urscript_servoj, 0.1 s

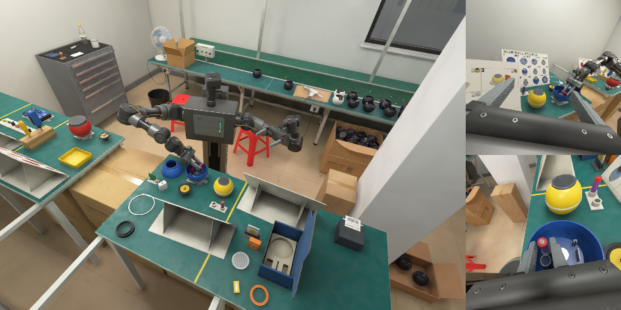R joints 120 29 -117 124 -16 5 -75, 451 10 95, 7 77 -64, 100 -9 0, 25. L joints 7 67 65 135 -65 30 -69, 366 380 297, 69 -72 -7, -72 -69 -2, 110. Torso joints 636. Base. Camera 1426 293 1140, -73 -6 -68, -14 99 5
servoj([2.0890, 0.5143, -2.0475, 2.1581, -0.2801, 0.0819, -1.3015]) # right
rq_move(196) # right
servoj([0.1218, 1.1749, 1.1363, 2.3583, -1.1420, 0.5163, -1.2091]) # left
rq_move(0) # left
set_torso([0.636])
set_base([0.000, 0.000, 0.0000])

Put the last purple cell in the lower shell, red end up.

servoj([2.1053, 0.5176, -2.0384, 2.1595, -0.2871, 0.0945, -1.2854]) # right
rq_move(182) # right
servoj([0.1215, 1.1739, 1.1380, 2.3587, -1.1432, 0.5172, -1.2094]) # left
set_base([0.000, 0.000, -0.0001])
